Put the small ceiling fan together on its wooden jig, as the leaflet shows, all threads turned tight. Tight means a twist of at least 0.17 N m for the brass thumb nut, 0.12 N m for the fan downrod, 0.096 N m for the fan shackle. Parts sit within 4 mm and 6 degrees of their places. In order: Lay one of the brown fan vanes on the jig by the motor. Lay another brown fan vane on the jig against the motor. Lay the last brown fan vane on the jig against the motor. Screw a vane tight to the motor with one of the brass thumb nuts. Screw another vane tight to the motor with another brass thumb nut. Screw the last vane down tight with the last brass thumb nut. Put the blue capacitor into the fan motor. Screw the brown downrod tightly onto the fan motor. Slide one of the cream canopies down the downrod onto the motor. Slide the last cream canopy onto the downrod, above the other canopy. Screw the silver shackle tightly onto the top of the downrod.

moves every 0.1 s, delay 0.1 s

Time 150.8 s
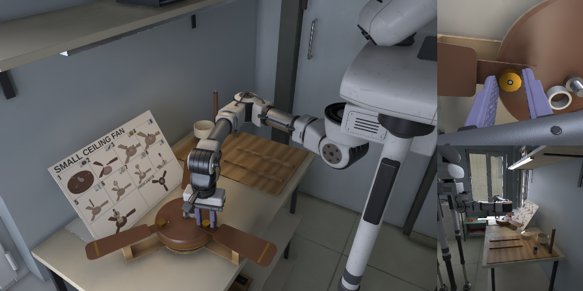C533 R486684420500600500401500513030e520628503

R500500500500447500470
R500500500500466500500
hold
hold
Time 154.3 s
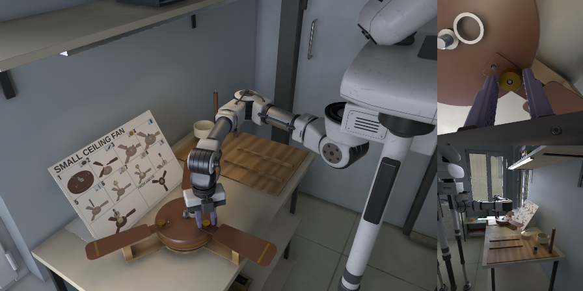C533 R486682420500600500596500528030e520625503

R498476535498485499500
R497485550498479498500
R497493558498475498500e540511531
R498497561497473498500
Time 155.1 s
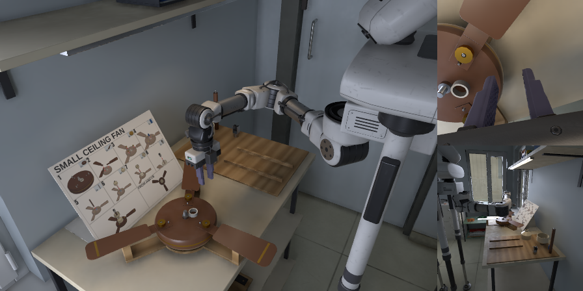C533 R486671459505600495565500576030e548624522

R497497563499473497503e527485509
R497497563499473497500e523481506
R497496563500474498500e519478503
R497498563500474497500e514486502
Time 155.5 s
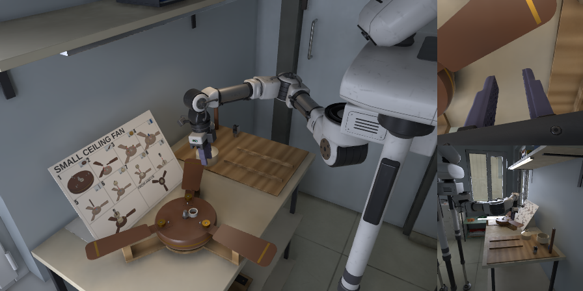C533 R485670486511599496532500595033e560619526

R498497563500473497500e509489501
R498497563500473497500e506492500
R498497563501474497500e503486498
R497498563502474497500e499484497
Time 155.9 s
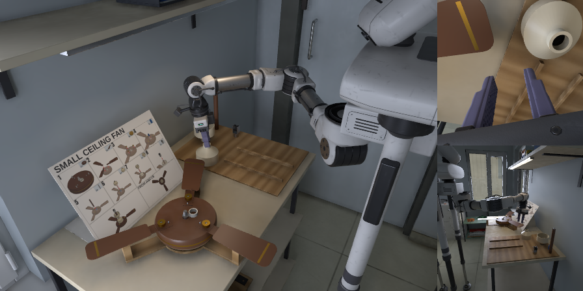C533 R485670515517599501489501599033e565612526

R496496563502474497500e497488497
R496497563502474498500
R496498564502474498500
R496498564502474497500
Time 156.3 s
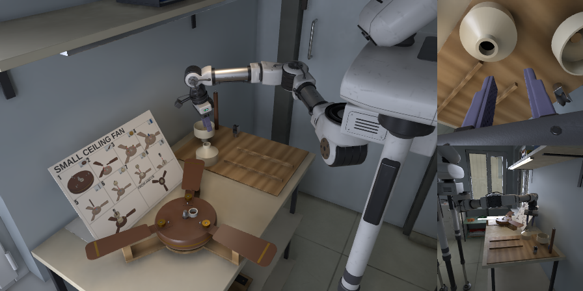C533 R485668539519598508458500591033e564609525

R496498563503474497500
R495497563503474498500
R495499562503475498500
R495506551503478499500
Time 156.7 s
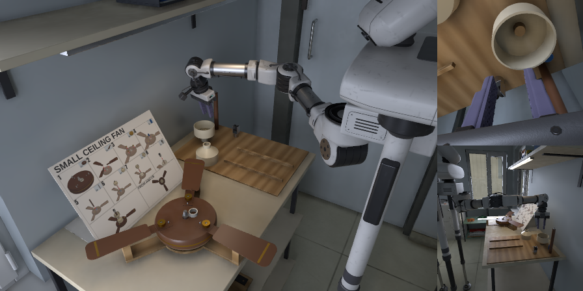C533 R485667566518597517428500570033e559611524

R495514538503481499500
R496517524502486500500
R496516514501491500500
R498513506501494500500
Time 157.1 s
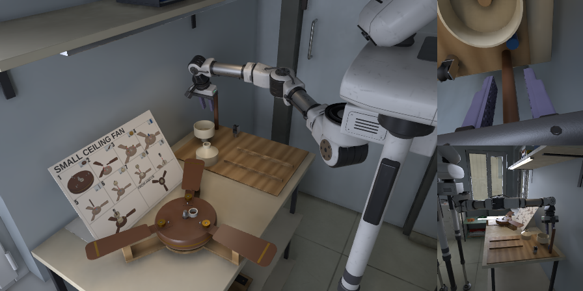C533 R484672583514596524412500548033e554615523

R499510502
R499507501501498500500
R499505500
R500503500500499500500
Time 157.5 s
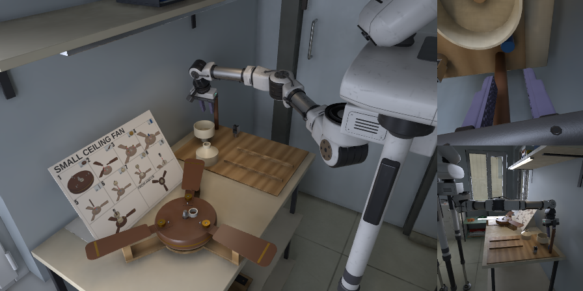C533 R483676585512596526410500543033e553617524

R500501500
hold
hold
R500510501e500501501
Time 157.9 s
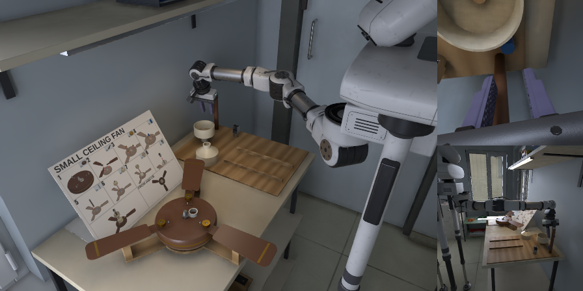C533 R483677585512596526409500542033e554617524

R501520503
R501526503
R500526501
R499522500
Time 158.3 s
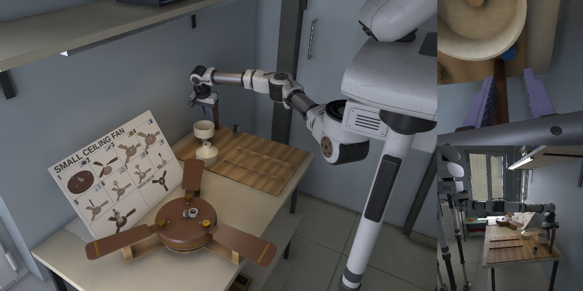C533 R484685586512596526409500542033e553621524

R500518500
R500512500
hold
hold
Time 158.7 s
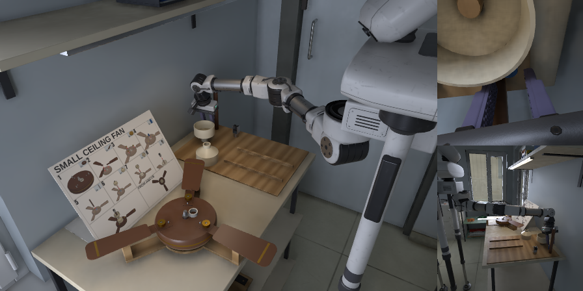C533 R483691586512596526409500542033e553624524

hold
hold
R500506500
R500512500
R500515500
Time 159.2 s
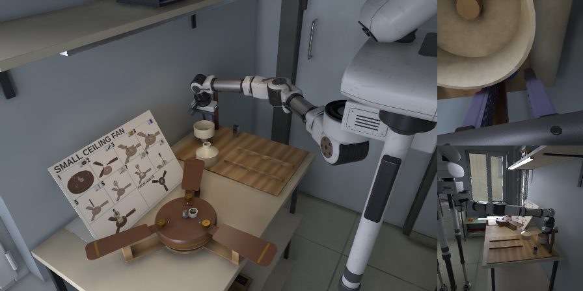C533 R483693586512596526409500542033e553625524

R500513500
R500508500
hold
hold
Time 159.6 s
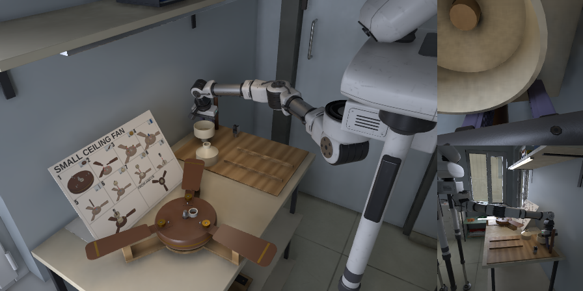C533 R483697586512596526409500542033e552627524

R500500500500500500467
hold
hold
hold
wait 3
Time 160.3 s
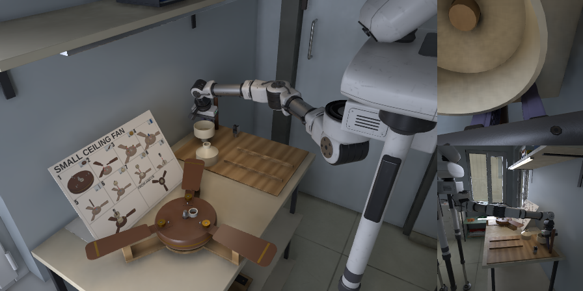C533 R483697586512596526409500542021e552627524

hold
R500492500
R500483500
R500476500
R500474500
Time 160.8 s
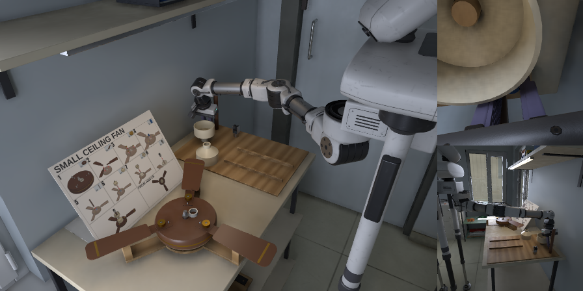C533 R483694586512596526409500542020e553625524

R500470500
R500466499
R500459496
R498455490500501500500
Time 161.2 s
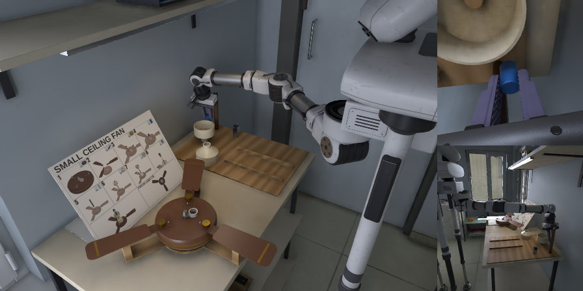C533 R483682586512596526409500542020e553619524

R494460476500503500500
R491471461500505500500
R487483448499507500500
R485491440499508500500
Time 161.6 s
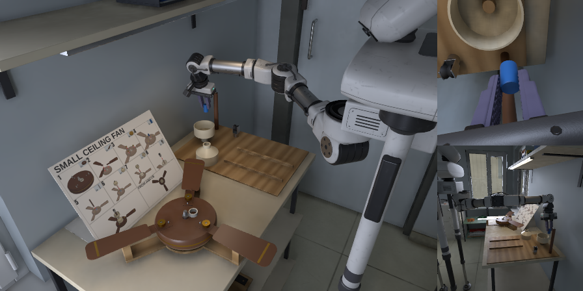C533 R481665577513596526411499545020e555609523

R484497435499509500500
R484499434500509500500
R486500433500509500500
R488500432499508500500
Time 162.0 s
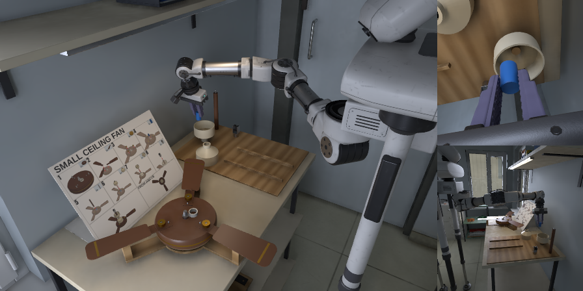C533 R474663551516596524417499556020e554605522

R491500432499508500500
R493500432499508500500
R496500432499508500500
R498499432499508500500
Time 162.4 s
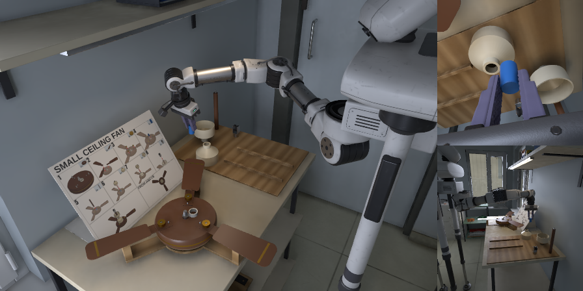C533 R469663522518596522424499565020e548603519

R502499432500508499500e482500490
R505500432500507499500
R507500432499507500500
R508499433499507500500
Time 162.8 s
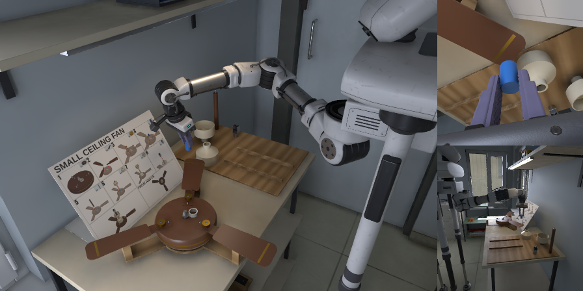C533 R469662494521596520432500573020e540602515

R510499433499507500500
R510500433500507500500
R510500432500507500500
R510500433499507500500
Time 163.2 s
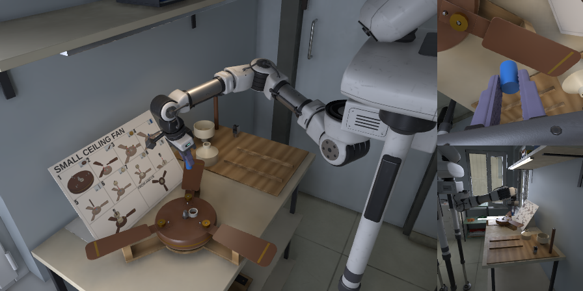C533 R472662465522596518440499580020e531601508

R510501437499507500500
R509505444499506500500
R506513462500504500500
R503518481500503500500
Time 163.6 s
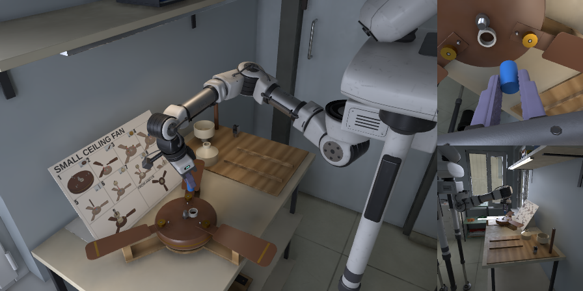C533 R475663439524596515448500585020e520600498

R501514494
hold
hold
hold
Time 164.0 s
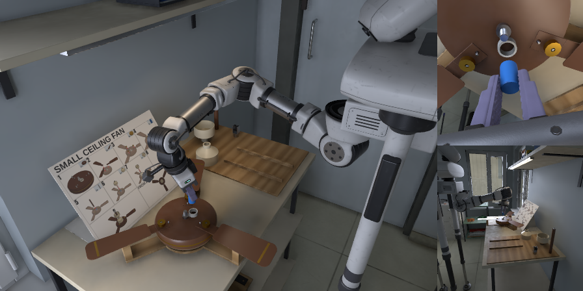C533 R476668434525596514450500587020e517603496

hold
hold
hold
R499500501
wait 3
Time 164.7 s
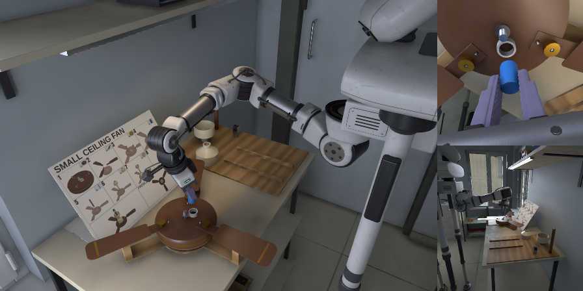C533 R476668434524596514450500586020e517603496

R501507499e498500501
R501515499e497504501
R501521500e497508501
R500523501
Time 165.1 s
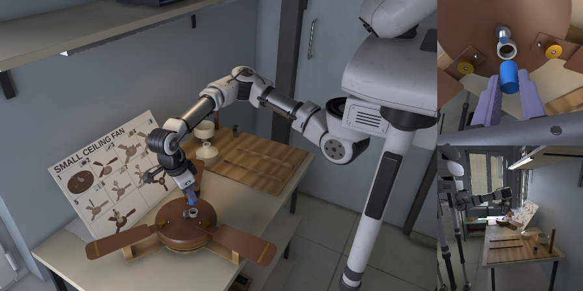C533 R476670434524596514450500587020e516603496

R499519500
R500515500
R500511500
R500510500
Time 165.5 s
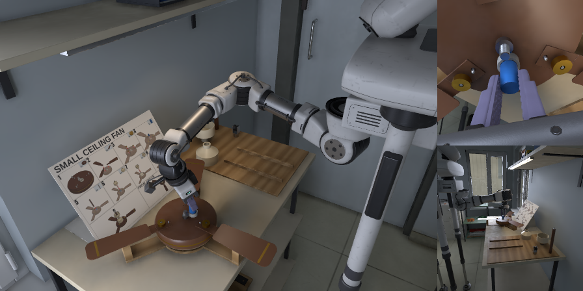C533 R476679434525596514450500586020e515607496

R500506500
hold
hold
R500500500500500500512
hold
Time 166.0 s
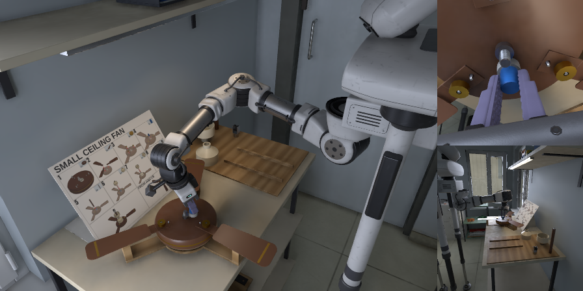C533 R476681434525596514450500586020e515609496

hold
hold
hold
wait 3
R497489498
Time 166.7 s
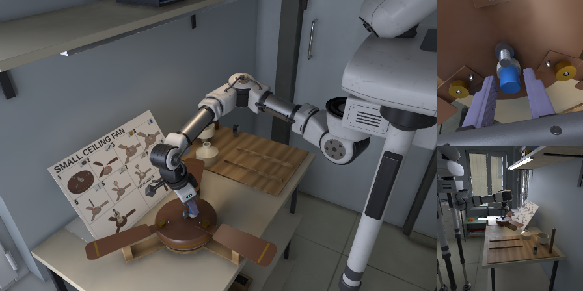C533 R476681434524596514450500586032e515609496

R495476499
R494467511499499501500
R496466528
R500474547499498502500
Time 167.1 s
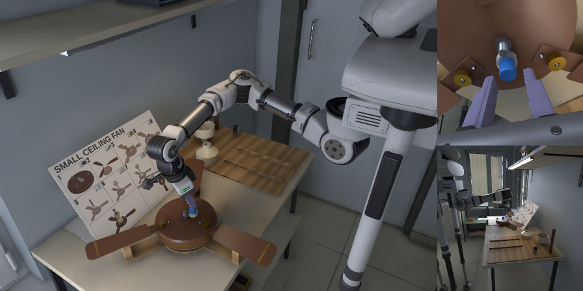C533 R474673435524596514449500586032e516604496

R504484559498498503503
R506489565498498503500
R507490566498497502500
R507490565499497502500
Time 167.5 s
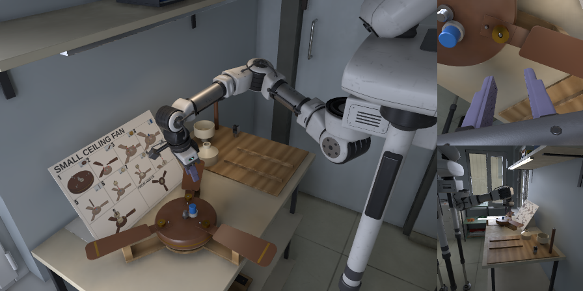C533 R476665458520597512447500585035e532600510

R506490565499498503500
R506490565499498503500
R506490565498497502500
R507490565498497502503
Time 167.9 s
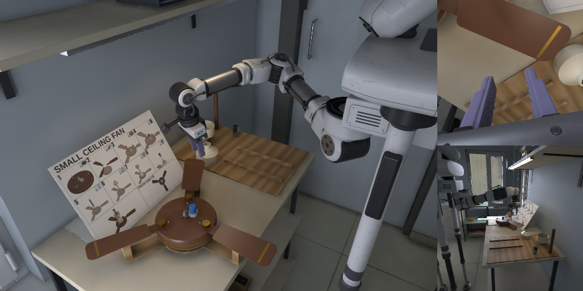C533 R480660488515598510444500583035e555599521

R507490565498498502500
R506490565499498503500
R506490564499497503500
R506490564498497503500
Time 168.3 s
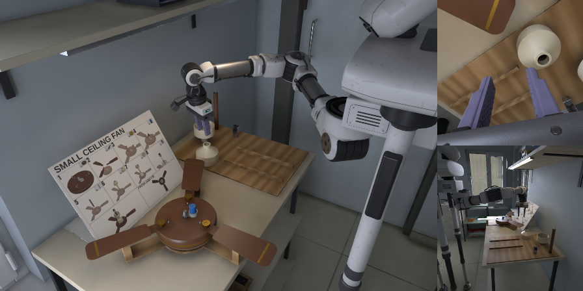C533 R484655516511599508441500580038e567600525

R506489565498498502500
R507489564498498502500
R507490564498497503500
R506490564499497503500
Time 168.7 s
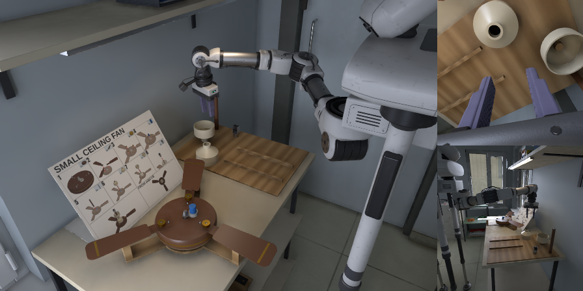C533 R487651543507600504438501578038e572602526

R506490564499498503500
R506489564499498502500
R506490562498498502500
R504493553499498502500
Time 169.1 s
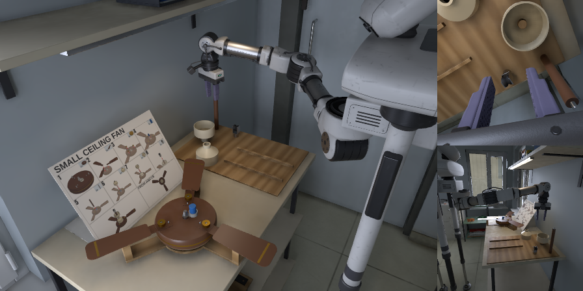C533 R490647567503600502436500576038e568603526

R503496544500498502500
R502499535500498502500
R501508524
R500516513500499500500
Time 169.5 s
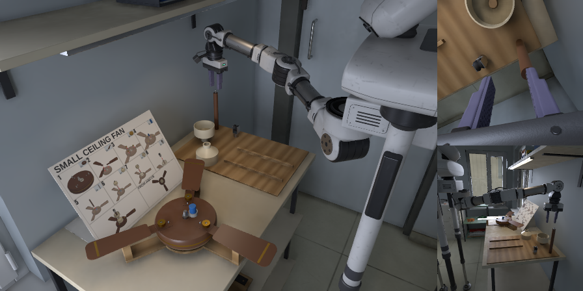C533 R493646588500600500433500575038e551605521

R499513505
hold
hold
hold
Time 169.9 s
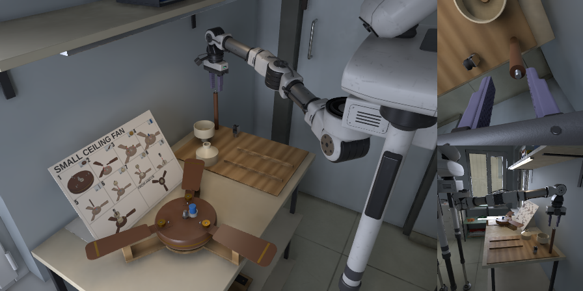C533 R493650590500600499433500574038e550606521

hold
R499502501
R498510504
R496522508
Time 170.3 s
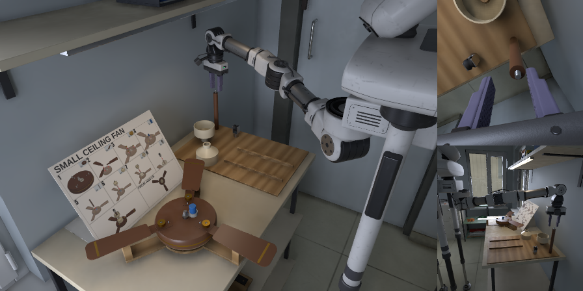C533 R493650590500600500433500574038e548607521

R497533507
R499538503
R501534501
R500525500
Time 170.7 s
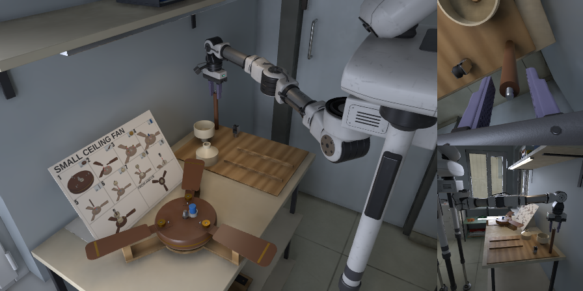C533 R492664592500600500433500574038e548614522

R499513500
hold
R500500500
hold
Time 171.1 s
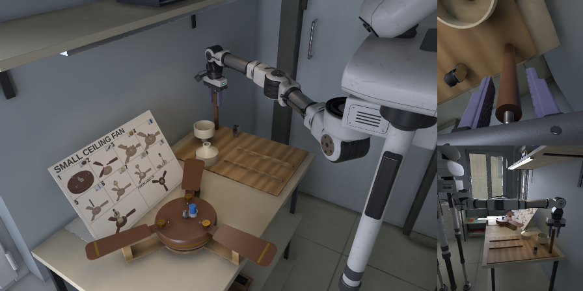C533 R492669592500600500433500574038e549616522

R500500500500500500461
hold
hold
hold
hold
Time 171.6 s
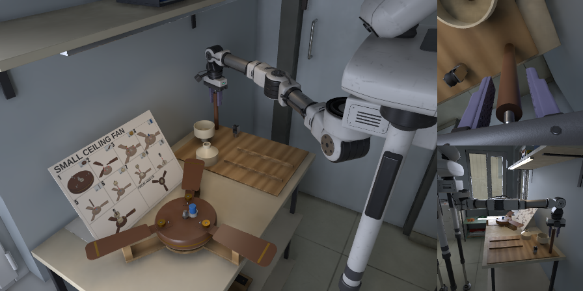C533 R492669592500600500433500574027e549616522

hold
hold
hold
R500489500
R501475499
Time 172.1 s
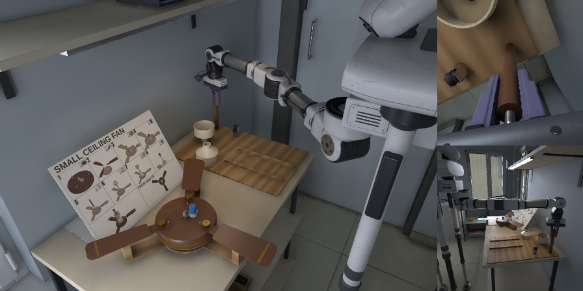C533 R492669592500600500433500574020e549616522

R501458496500499501500
R502450493500497500500
R504457484500492500500
R505470475500489500500
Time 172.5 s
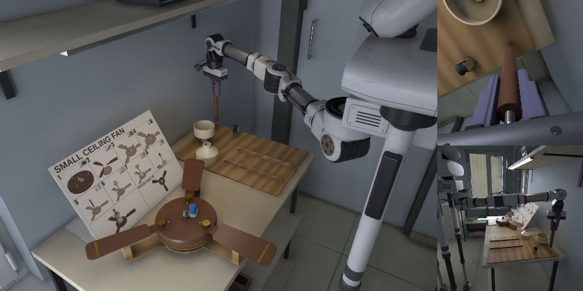C533 R493654591500600500431500573020e548608521

R508478470500487500500
R509483461500483500500
R511490449500478500500
R513494441499474500500
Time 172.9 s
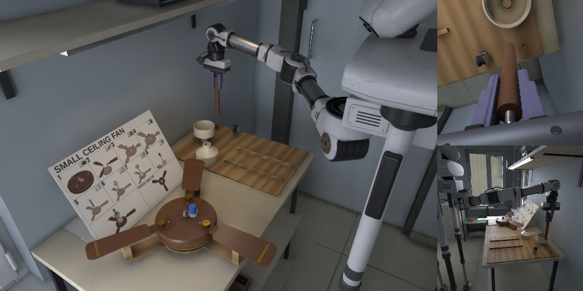C533 R495644578500600501418499558020e566602525

R514495437499473499500e540500504
R514495436499472499500
R514495436499472500500
R514494436499472500500
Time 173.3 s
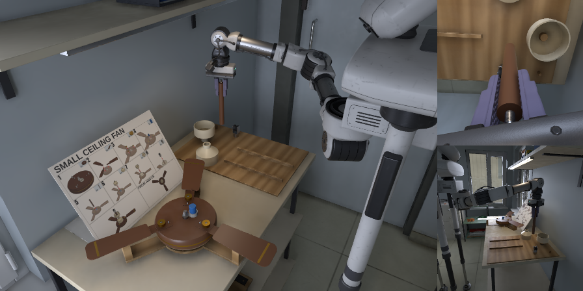C533 R500641553500600501403500523020e584601527

R513494436499472500500e521487496
R511495436499472499500e515484495
R510495435499471499500e507489496
R506494434499469500500
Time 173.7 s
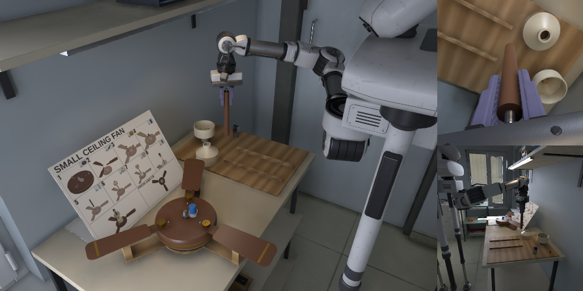C533 R504639526500600501401500483020e593597525

R502493434499468500500
R496493434499467500500
R491493435499466500500
R487493436499465500500
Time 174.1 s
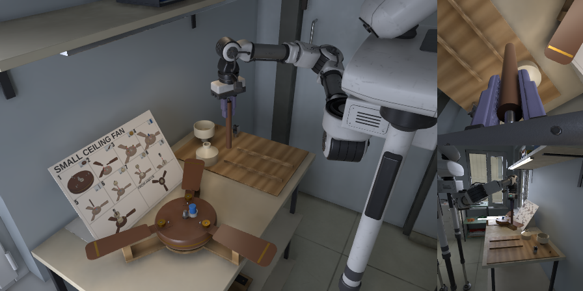C533 R505636499500600501419500441020e589596525

R483493438500465500500
R478492440500465500500
R475492443500465500500
R472492445499465500500e442495480
